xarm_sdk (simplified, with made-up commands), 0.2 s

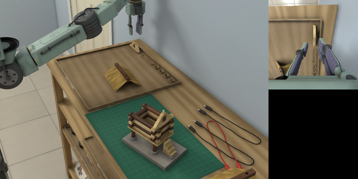R 874 185 116, -1 0 -100, 100 -1 -1, 32. Base. Camera 159 -1139 779, 39 73 -56, 88 -47 1
arm.set_servo_cartesian([873.6, 185.5, 116.2, -179.6, 0.3, 89.5])
arm.set_gripper_position(227)
base.move(0.0, 0.0, 0.0)

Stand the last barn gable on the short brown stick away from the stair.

arm.set_servo_cartesian([877.6, 190.3, 105.3, -180.2, -0.1, 89.9])
base.move(-0.1, 0.0, 0.0)
